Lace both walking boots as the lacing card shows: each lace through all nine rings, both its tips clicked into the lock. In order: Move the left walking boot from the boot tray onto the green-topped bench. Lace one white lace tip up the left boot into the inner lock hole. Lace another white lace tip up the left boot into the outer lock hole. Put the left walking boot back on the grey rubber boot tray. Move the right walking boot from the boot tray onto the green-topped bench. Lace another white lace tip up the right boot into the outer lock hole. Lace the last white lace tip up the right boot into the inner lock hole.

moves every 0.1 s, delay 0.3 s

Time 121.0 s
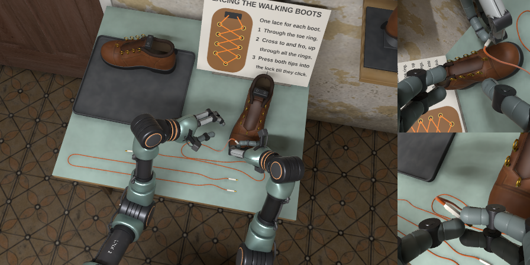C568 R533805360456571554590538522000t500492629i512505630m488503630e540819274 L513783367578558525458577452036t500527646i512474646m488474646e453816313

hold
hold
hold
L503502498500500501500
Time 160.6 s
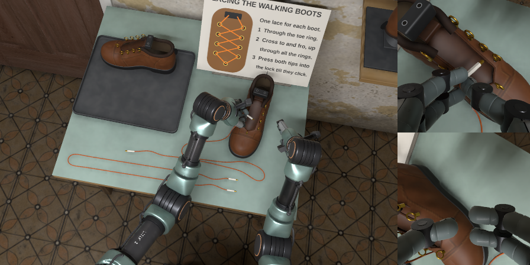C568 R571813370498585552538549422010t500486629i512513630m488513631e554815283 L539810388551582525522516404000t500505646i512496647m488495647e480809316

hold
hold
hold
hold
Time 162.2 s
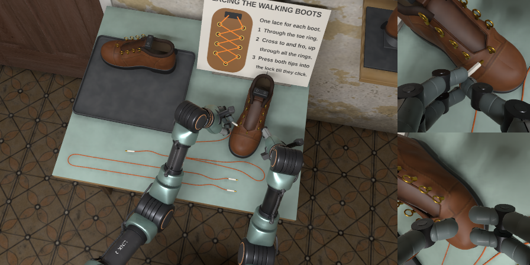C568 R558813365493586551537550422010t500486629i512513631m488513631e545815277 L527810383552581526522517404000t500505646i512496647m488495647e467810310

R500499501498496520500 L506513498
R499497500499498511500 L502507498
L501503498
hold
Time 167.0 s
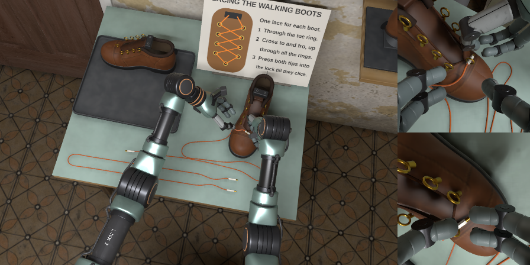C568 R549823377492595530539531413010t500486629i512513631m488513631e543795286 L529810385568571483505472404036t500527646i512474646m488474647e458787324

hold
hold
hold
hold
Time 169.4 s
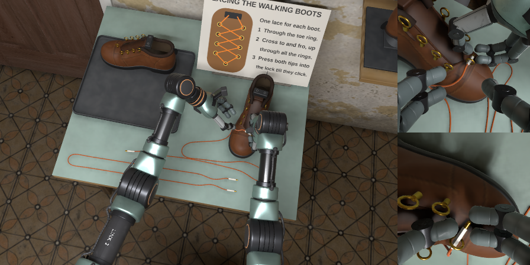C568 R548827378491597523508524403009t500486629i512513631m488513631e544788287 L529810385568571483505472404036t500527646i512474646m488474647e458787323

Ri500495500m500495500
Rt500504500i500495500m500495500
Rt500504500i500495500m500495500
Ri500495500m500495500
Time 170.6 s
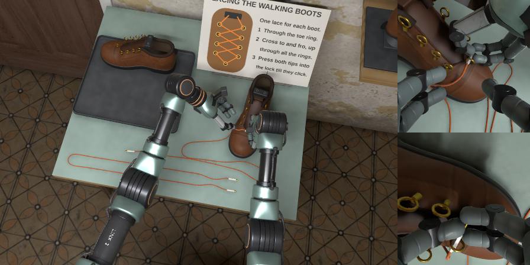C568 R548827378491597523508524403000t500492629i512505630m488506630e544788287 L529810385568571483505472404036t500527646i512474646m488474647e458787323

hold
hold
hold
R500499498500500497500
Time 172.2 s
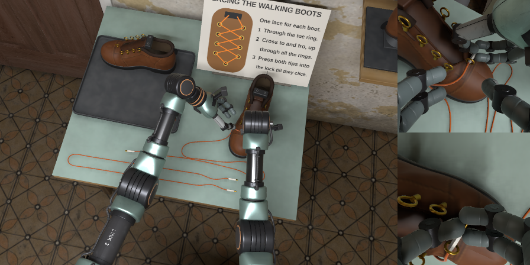C568 R550826377512597521511519402000t500492629i512504630m488506631e538789287 L529810385568571483505472404036t500527646i512474646m488474647e458787324

R507499496 B500508500
R509499495 B499510500
R512499494 B499512500
R513499494 B499514499
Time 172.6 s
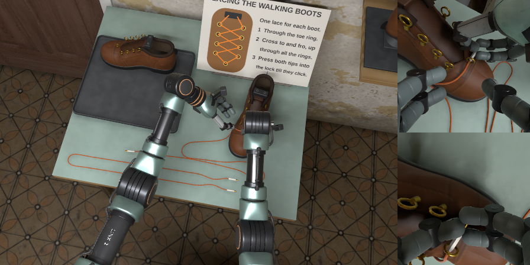C568 R550826377512597521511520403000t500492629i512504630m488506631e537791287 L528810385568572483505472404036t500527646i512474646m488474647e456787324

R514499494 B500515499
R515499494 B499516500
R516499494 B499516500
R515499494 B499516500
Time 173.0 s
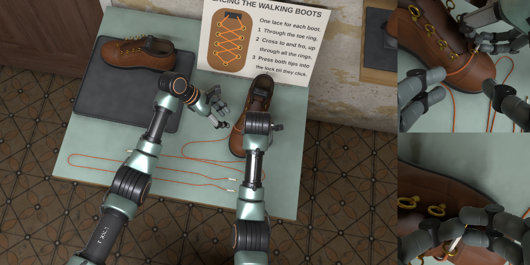C568 R550826376512597521511520403000t500492629i512504630m488506631e534794288 L523810387568572483505472404036t500527646i512474646m488474647e451787326

R515498494 B500516499
R516499494 B499516499
R514499495 L499500498 B499515500
R512499495 B499513500
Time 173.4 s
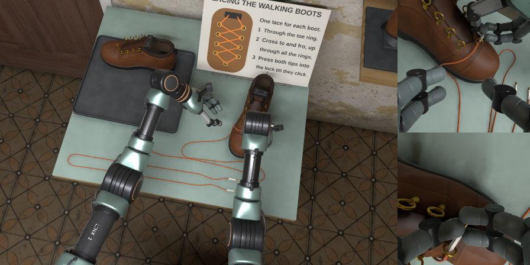C568 R550826376512597521511519403000t500492629i512504630m488506631e532795289 L517810388568571483505472404036t500527646i512474646m488474647e446787327

R511498495 B500511500
R510500495 B500510500
R507500496 B500508500
R505499497 B499505500
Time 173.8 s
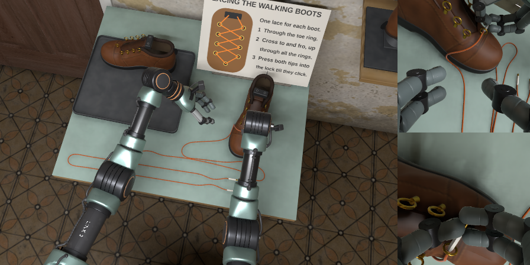C568 R550826376512597521511519403000t500492629i512504630m488506631e529797290 L511810390568571483505472404036t500527646i512474646m488474647e440788329

B500502500
L500498497500500500500
hold
hold
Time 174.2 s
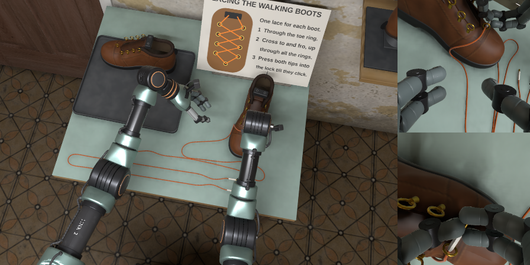C568 R550826376512597521511519402000t500492629i512504630m488506631e527798291 L508810392568571483505472404036t500527646i512474646m488474647e437788331

hold
hold
R500498497501501497500 L506499494500499499500
R500498497502503494500 L514500491501499497500
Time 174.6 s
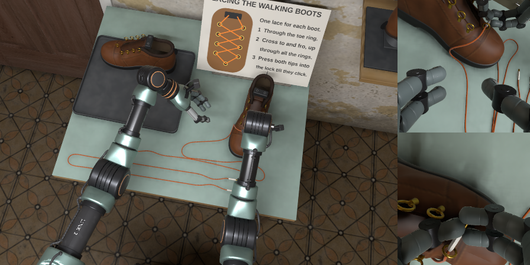C568 R551826376512597521511519402000t500492629i512504630m488506631e527798291 L508810392568571483505472404036t500527646i512474646m488474647e437788331

R500497495504505490500 L523501487502498495500
R501496494505507488500 L528501484502497494500
R503496493505507488500m500498499 L529501483502497494500
R504496493504506489500t500501500 L527500485502498494500
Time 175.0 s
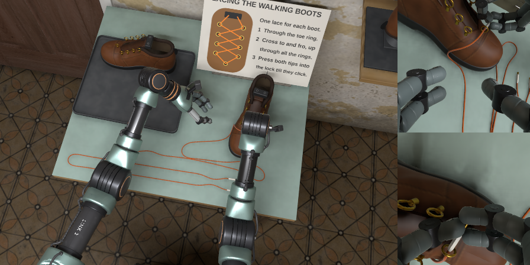C568 R551826376518596522509520403000t500492629i512504630m488506631e524802290 L512810390570570484505472404036t500527646i512474646m488474647e439793329

R504497494 L520500488501498496500
R503498496501501497500 L510500493501499498500
R503499497 L504499497
R501499498500500499500 L501499499500500499500
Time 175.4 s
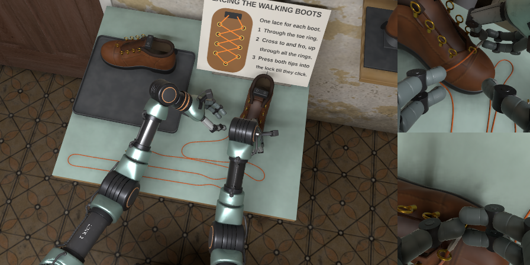C568 R553824373536590525504525403000t500492629i512504630m488505631e518808288 L524811383576564488507474404036t500527646i512474646m488474647e444801323

hold
R499499499
hold
L499499498
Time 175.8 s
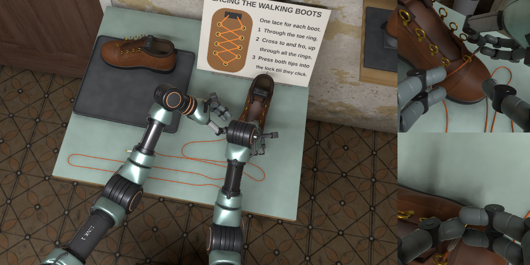C568 R554824372537589525504525403000t500492629i512504630m488505631e518808288 L526811382577563489507474404036t500527646i512474646m488474647e444801323

hold
R500499500
hold
hold
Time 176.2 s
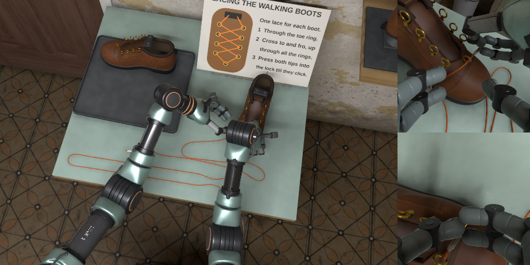C568 R553824372537589525504525403000t500492629i512504630m488505631e518808288 L525811382577563489507474404036t500527646i512474646m488474647e444802323

hold
R501498498
R503497497
R505496496
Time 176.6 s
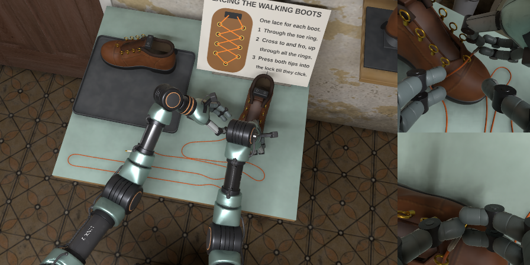C568 R554824373537589525504525403000t500492629i512504630m488505631e518808288 L525811382577563489507474404036t500527646i512474646m488474647e444802323

R507495495
R505496496
R502498498
hold
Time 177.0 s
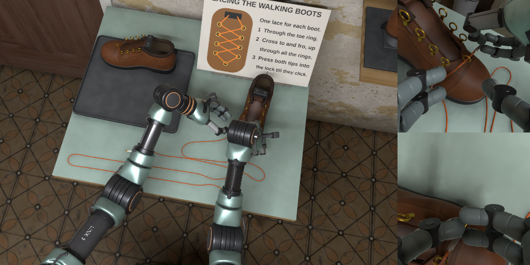C568 R555823372537589525504525403000t500492629i512504630m488505631e519808288 L525811382577563489507474404036t500527646i512474646m488474647e444802323

R500498499
hold
hold
hold
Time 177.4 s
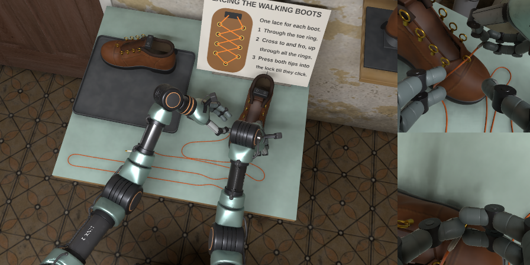C568 R556823371537589525504525403000t500492629i512504630m488505631e520808288 L525811382577563489507474404036t500527646i512474646m488474647e444802323

R501498498 L503498498502500502500
R502496498501500500500 L508496497504501504500
R502491499504498500500 L516494495507501506500
R500487502507495499500 L521493494510501508500
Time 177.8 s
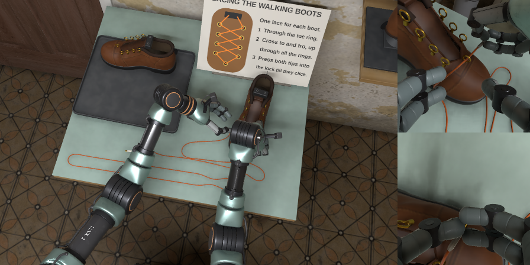C568 R556823371537589525504525403000t500492629i512504630m488505631e520808288 L525811382577563489507474404036t500527646i512474646m488474647e445801323

R497484505511492498500 L523493493510502509500
R494484507513491498500 L522495494509502508500
R495488506510493499500 L519500495506501506500
R497493503506496499500 L516504496504500503500
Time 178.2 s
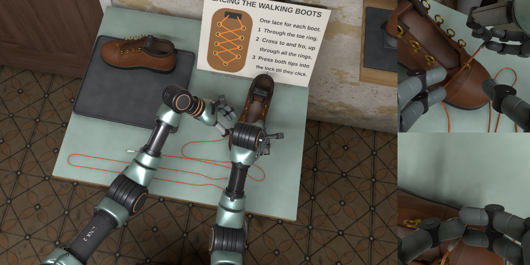C568 R557820372537588531508530405000t500492629i512504630m488505631e520810287 L531810381572569494507484402036t500527646i512474646m488474647e449798321

R499497501 L514506497
L512508497
L510507497
L507504497
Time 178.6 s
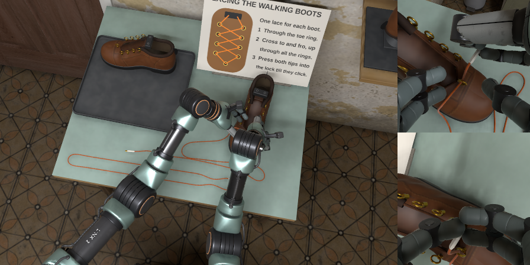C568 R555815375536581546518542411000t500492629i512504630m488506631e518814285 L539810379566575500506494400036t500527646i512474646m488474647e455791319

L504502497
hold
hold
L499499499
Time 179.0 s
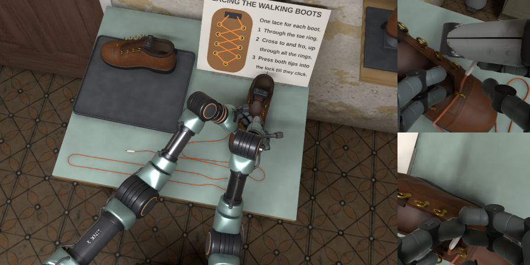C568 R555815375536581546518543411000t500492629i512504630m488506631e518814285 L544813378566575500506495400036t500527646i512474646m488474647e457788318

hold
hold
hold
hold
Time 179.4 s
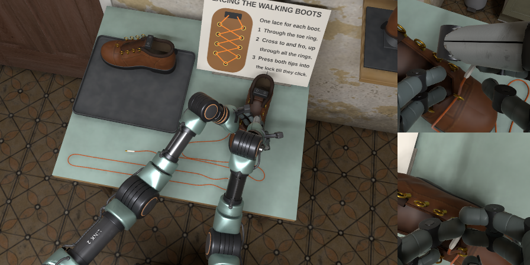C568 R555815375536581546518543411000t500492629i512504630m488506631e518814285 L545813378566575500507495400036t500527646i512474646m488474647e457788318

L498499498
L498499499
L498499499
hold
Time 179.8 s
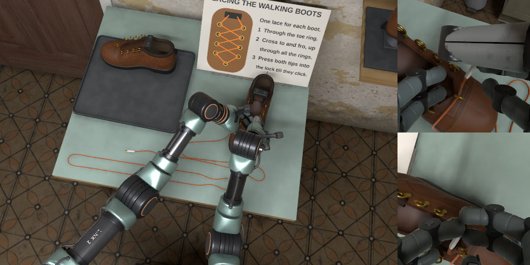C568 R555815375536581546518543411000t500492629i512504630m488506631e518814285 L545813378566575500507495400036t500527646i512474646m488474647e457788318

hold
R499499499500500503500 L499499498502501500500
R499499499499500506500 L499499498503502500500
R500500499497500509500 L499500498504503501500
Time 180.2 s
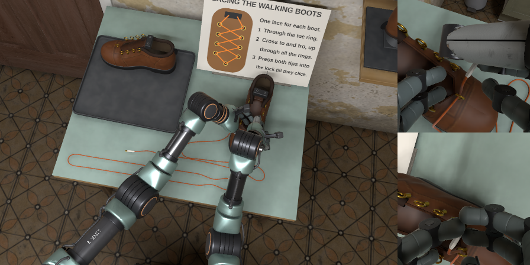C568 R555815375536581546518543411000t500492629i512504630m488506631e518814285 L544813378566575500507495400036t500527646i512474646m488474647e457788318

R499501499496500512500 L499500499505504501500
R500501499496501513500 L499501499505505500500
R499501499496501513500 L499501499505505500500t500495500i500504500m500505500
R499502499496500514500 L499500500505505500500t500489500i500511500m500511500
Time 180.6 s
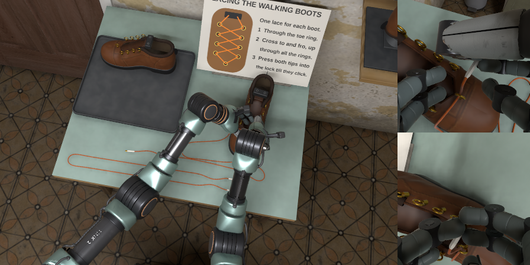C568 R555815375529584545515543411000t500492629i512504630m488506631e521812286 L544813378566576501504498400036t500527646i512474646m488474647e457789317

R499502499497500513500 L499500499506505501500t500496499i500502499m500503499
R500501499497501513500 L499500499505505501500t500497500i500502500m500503500
R499501499497501511500 L499501498504505500500t500499500i500501500m500501500
R500500499498500508500 L498500499503503500500t500495499i500504500m500504500
